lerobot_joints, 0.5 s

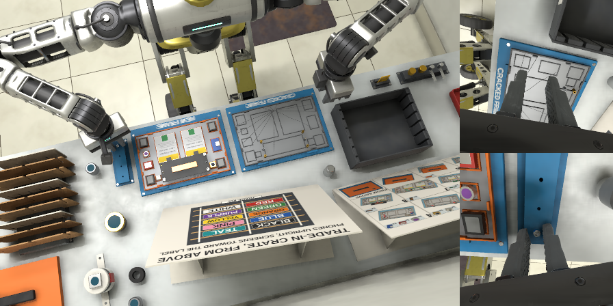R joints 69 89 -68 140 -89 91 -146, 272 -311 15, 0 0 -100, 28 -96 0, 17. L joints 122 70 -102 131 -70 97 -30, 310 255 111, 0 0 -100, 100 -1 0, 25. Torso joints 237. Base. Camera 668 -67 989, -29 5 -96, 25 97 -2
{"right_j1.pos": 69.0, "right_j2.pos": 89.4, "right_j3.pos": -67.8, "right_j4.pos": 139.7, "right_j5.pos": -89.1, "right_j6.pos": 91.1, "right_j7.pos": -146.2, "right_grip.pos": 16, "left_j1.pos": 122.0, "left_j2.pos": 69.8, "left_j3.pos": -102.1, "left_j4.pos": 130.5, "left_j5.pos": -69.9, "left_j6.pos": 96.8, "left_j7.pos": -29.6, "left_grip.pos": 23, "t1.pos": 237.5, "forward.pos": 0.0, "left.pos": 0.0, "turn_left.pos": 0.0}

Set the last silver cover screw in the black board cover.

{"right_j1.pos": 68.8, "right_j2.pos": 89.5, "right_j3.pos": -67.9, "right_j4.pos": 139.5, "right_j5.pos": -89.3, "right_j6.pos": 90.8, "right_j7.pos": -146.5, "right_grip.pos": 6, "left_j1.pos": 122.0, "left_j2.pos": 69.8, "left_j3.pos": -102.1, "left_j4.pos": 130.5, "left_j5.pos": -69.9, "left_j6.pos": 96.8, "left_j7.pos": -29.5, "left_grip.pos": 23, "t1.pos": 237.4, "forward.pos": -0.1, "left.pos": 0.0, "turn_left.pos": 0.0}
